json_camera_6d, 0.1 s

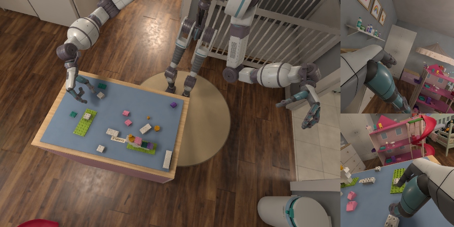R -465 -100 1010, 56 62 56, -47 79 -40, 34, tips 21 21 153, 22 96 154, 9 55 92. L 569 2 829, -77 62 12, -40 -62 67, 119, tips 21 13 152, 30 -130 154, 6 -130 154. Base. Camera 1022, 11 -39 -91
{"right": {"position": [-0.465, -0.100, 1.010], "rotation": [0.681, 0.041, -0.731, -0.472, 0.787, -0.397], "gripper": 0.034, "thumb": [0.021, 0.021, 0.153], "index": [0.022, 0.096, 0.154], "middle": [0.009, 0.055, 0.092]}, "left": {"position": [0.569, 0.002, 0.829], "rotation": [-0.492, -0.472, -0.732, -0.402, -0.623, 0.671], "gripper": 0.119, "thumb": [0.021, 0.013, 0.152], "index": [0.030, -0.130, 0.154], "middle": [0.006, -0.130, 0.154]}, "base": [0.000, 0.000, 0.000]}

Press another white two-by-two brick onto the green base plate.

{"right": {"position": [-0.459, -0.136, 1.033], "rotation": [0.662, 0.091, -0.744, -0.534, 0.754, -0.383], "gripper": 0.034, "thumb": [0.021, 0.021, 0.153], "index": [0.022, 0.096, 0.154], "middle": [0.009, 0.054, 0.092]}, "left": {"position": [0.568, 0.003, 0.829], "rotation": [-0.492, -0.470, -0.733, -0.402, -0.624, 0.670], "gripper": 0.119, "thumb": [0.021, 0.013, 0.152], "index": [0.030, -0.130, 0.154], "middle": [0.006, -0.130, 0.154]}, "base": [0.000, 0.000, 0.000]}
